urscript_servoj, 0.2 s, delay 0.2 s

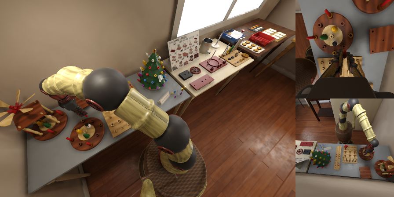R joints -44 23 23 74 -1 61 -55, 505 455 919, -1 -2 -100, 99 17 -1, 12. Torso joints 112. Base. Camera 41 170 1589, 50 -21 -84, -38 -92 1
servoj([-0.7671, 0.4047, 0.4053, 1.2879, -0.0112, 1.0574, -0.9646])
rq_move(232)
set_torso([0.112])
set_base([0.000, 0.000, 0.0000])

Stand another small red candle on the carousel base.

servoj([-0.8169, 0.6129, 0.3594, 1.0970, -0.0063, 1.0733, -0.9183])
rq_move(255)
